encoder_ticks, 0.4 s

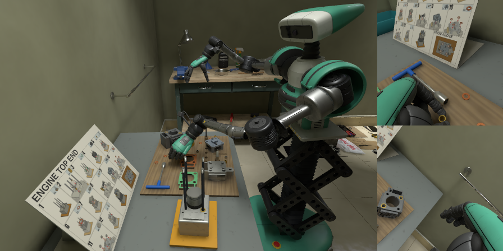R joints 73 62 -42 112 69 -88 31, 511 -251 325, 1 1 -100, 99 16 1, 96, tips 15 -12 123, 21 106 124, 4 106 125, -13 107 122, -28 104 102. L joints 70 21 -86 75 21 -78 136, 641 86 45, 43 -23 -87, -48 -88 0, 0, tips 15 -36 125, 16 -57 126, 6 -44 69, -10 -41 61, -21 -40 55. Torso joints 278. Base. Camera 506 966 646, 5 -89 -44, -100 -3 -4
2875,2752,1565,3322,2836,1050,2406,96,15,-12,123,21,106,124,4,106,125,-13,107,122,-28,104,102,2842,2284,1071,2907,2288,1155,3600,0,15,-36,125,16,-57,126,6,-44,69,-10,-41,61,-21,-40,55,278,0,0,2048

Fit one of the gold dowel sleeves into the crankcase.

2875,2752,1565,3322,2836,1050,2406,96,15,-12,123,21,106,124,4,106,125,-13,107,122,-28,104,102,2855,2292,1086,2930,2298,1132,3587,0,17,-43,123,17,-51,124,6,-44,69,-10,-41,61,-21,-40,55,278,0,0,2048
